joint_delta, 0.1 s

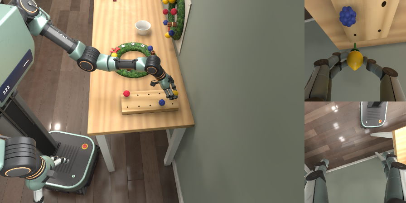R joints -14 144 126 -50 49 118, 397 -332 342, 0 0 -100, 0 100 0, 126, tips 0 -75 146, 12 74 147, -12 74 147. L joints 40 3 61 2 -65 -89, 750 264 134, 57 2 -82, -3 100 0, 29, tips 0 24 145, 12 -23 146, -12 -22 146. Torso joints 798. Base. Camera 690 -445 1048, -5 57 -82, 98 17 6

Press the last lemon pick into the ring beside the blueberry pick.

R501501501501500500500 L485518584500429525485t500471487i500521492m500522492 B500500500
